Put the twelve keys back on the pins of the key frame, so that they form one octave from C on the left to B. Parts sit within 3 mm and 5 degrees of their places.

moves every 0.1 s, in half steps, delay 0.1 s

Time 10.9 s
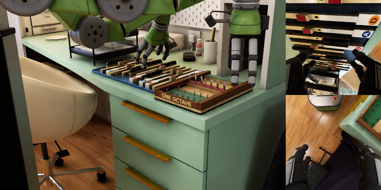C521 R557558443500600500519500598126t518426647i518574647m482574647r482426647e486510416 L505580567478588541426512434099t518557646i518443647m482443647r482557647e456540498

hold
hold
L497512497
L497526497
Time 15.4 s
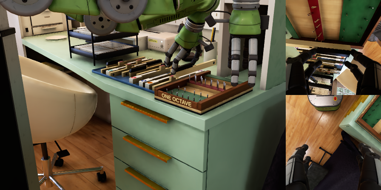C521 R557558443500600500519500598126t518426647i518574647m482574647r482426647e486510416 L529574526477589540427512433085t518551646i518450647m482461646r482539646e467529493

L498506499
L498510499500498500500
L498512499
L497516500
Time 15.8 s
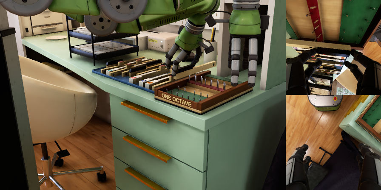C521 R557558443500600500519500598126t518426647i518574647m482574647r482426647e486510416 L529576526477589540428511432085t518551646i518450647m482461646r482539646e467529493

L497518500
L498520499
L497520497
L497518497
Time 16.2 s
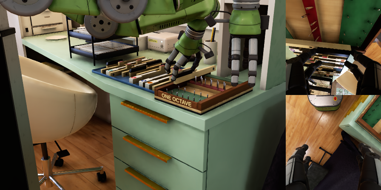C521 R557558443500600500519500598126t518426647i518574647m482574647r482426647e486510416 L529581527477589540428511432085t518551646i518450647m482461646r482539646e467531493

L498516499
L498512499
L498510499
L497506497
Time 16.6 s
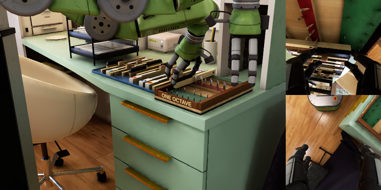C521 R557558443500600500519500598126t518426647i518574647m482574647r482426647e486510416 L529584526477589540428512432085t518551646i518450647m482461646r482539646e467532493

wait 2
Lt500497500i500504500
Lt500501500i500501500
Li500499500m500499500r500501500
Lt500502500i500498500m500498500r500502500
Lt500502500i500498500m500497500r500503500
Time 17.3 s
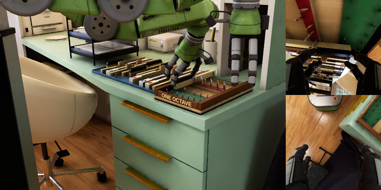C521 R557558443500600500519500598126t518426647i518574647m482574647r482426647e486510416 L529585526477589540428512432087t518552646i518449647m482461646r482539646e467533493

Lt500503500i500497500m500496500r500504500
Lt500507500i500492500m500487500r500513500
Lt500504500i500494500m500486500r500514500
Lt500501500i500497500
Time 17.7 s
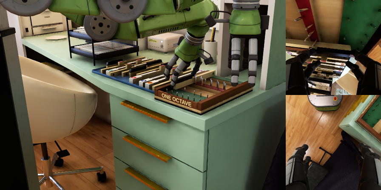C521 R557558443500600500519500598126t518426647i518574647m482574647r482426647e486510416 L529585526477589540428512432095t518556646i518445647m482455646r482545646e467533493

Lt500498500i500502500
Lt500498500
hold
L498494499
L498488499
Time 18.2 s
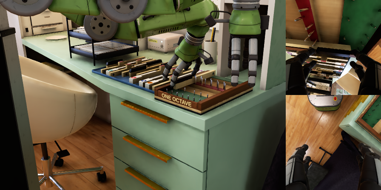C521 R557558443500600500519500598126t518426647i518574647m482574647r482426647e486510416 L529585526477589540428512432096t518556646i518444647m482444646r482556646e467533493

L497476500
L496460502
L486454517
L466458545
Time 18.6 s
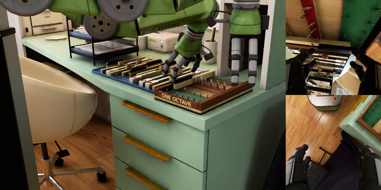C521 R557558443500600500519500598126t518426647i518574647m482574647r482426647e486510416 L529580527477589540427512432096t518556646i518444647m482444646r482556646e467531493

Re503502500 L449472569500500500500e467494509
L437486583
L436494587500502500500
L435498589
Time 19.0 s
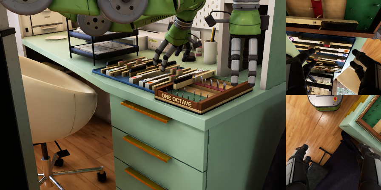C521 R557558443500600500519500598126t518426647i518574647m482574647r482426647e486510416 L520574540477589539428512432096t518556646i518444647m482444646r482556646e460530495

L435500589
L435498589
L436498587
L435498589504502501500
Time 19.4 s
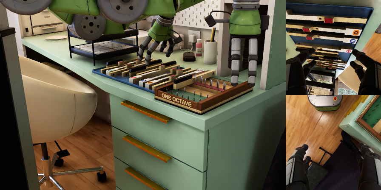C521 R557558443500600500519500598126t518426647i518574647m482574647r482426647e486510416 L507574559478589539427511433096t518556646i518444647m482444646r482556646e455533496

L438502589
L442506584
L449514569
L464522551
